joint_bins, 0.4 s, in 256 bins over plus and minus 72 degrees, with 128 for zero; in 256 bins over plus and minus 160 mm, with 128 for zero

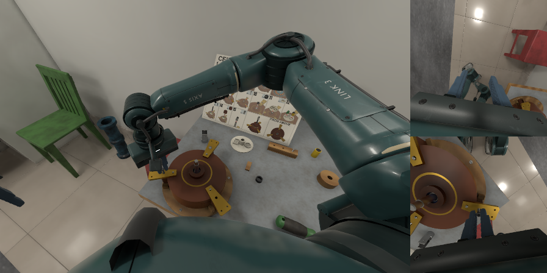R joints 98 11 -105 100 -85 75 -109, 391 17 105, 1 -1 -100, -27 96 -1, 9. L joints 133 80 -127 129 -82 90 -89, 331 328 182, 1 0 -100, 70 -71 1, 46. Torso joints 395. Base. Head -18 46. Camera 106 -25 504, 66 -22 -72, -32 -95 0

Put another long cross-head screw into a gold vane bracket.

126 127 124 127 126 124 128 0 128 128 128 128 128 128 128 108 129 128 128 128 128 128
